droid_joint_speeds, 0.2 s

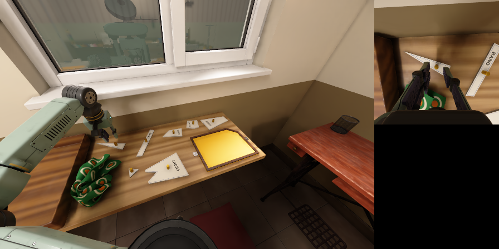R joints -74 97 78 95 87 90 156, 749 234 79, 21 1 -98, 4 -100 0, 30. Torso joints 578. Base. Head -14 40. Camera 238 -21 517, 74 -19 -64, -25 -97 0

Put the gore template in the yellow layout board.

[0.11, -0.01, 0.09, -0.16, -0.04, 0.08, 0.05, 0.75, 0.000, 0.000, 0.000, 0.00, 0.00, 0.00]
